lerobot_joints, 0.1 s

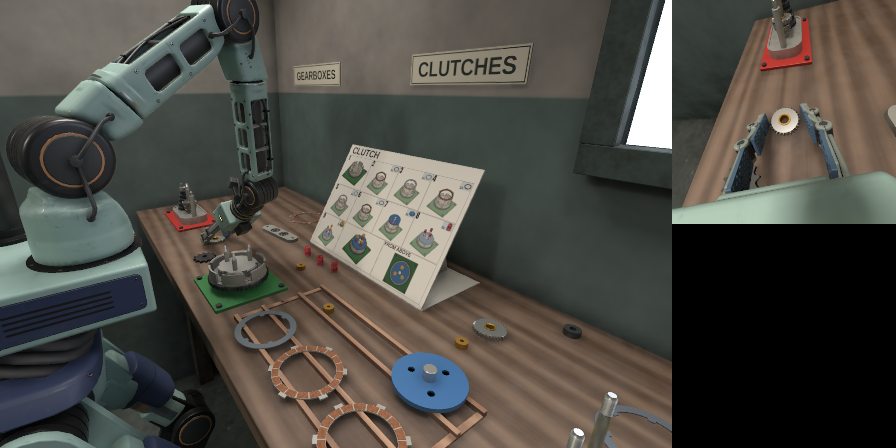R joints -15 49 6 126 91 48 7, 315 343 23, -19 77 -61, 97 24 0, 56. Torso joints 353. Base. Camera 64 -641 417, 52 78 -35, 83 -56 0
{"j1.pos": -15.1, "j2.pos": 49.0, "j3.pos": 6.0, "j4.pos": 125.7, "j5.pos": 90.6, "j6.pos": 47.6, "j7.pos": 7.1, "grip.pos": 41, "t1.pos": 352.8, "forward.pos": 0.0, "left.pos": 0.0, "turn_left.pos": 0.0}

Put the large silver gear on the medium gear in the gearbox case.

{"j1.pos": -15.1, "j2.pos": 49.0, "j3.pos": 6.0, "j4.pos": 125.7, "j5.pos": 90.6, "j6.pos": 47.6, "j7.pos": 7.0, "grip.pos": 30, "t1.pos": 352.8, "forward.pos": 0.0, "left.pos": -0.1, "turn_left.pos": 0.0}
